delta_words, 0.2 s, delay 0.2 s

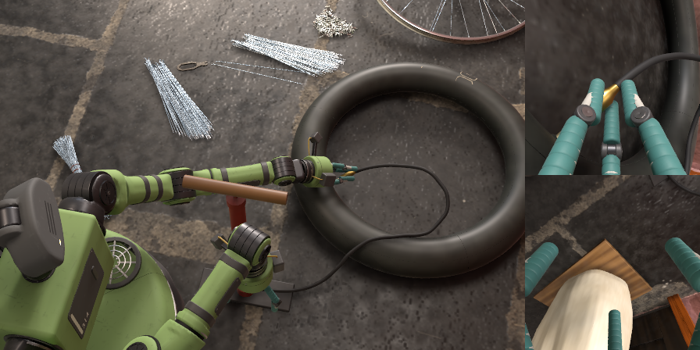R -57 1565 648, 0 100 0, 21 0 98, 102. L 193 1917 1143, 81 51 27, 48 -86 17, 20. Camera 2007, -2 86 51, 100 2 0

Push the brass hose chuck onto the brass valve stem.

R right 1 down 1 tipaway 0 L left 9 down 27 near 3 tipaway 0 close 20
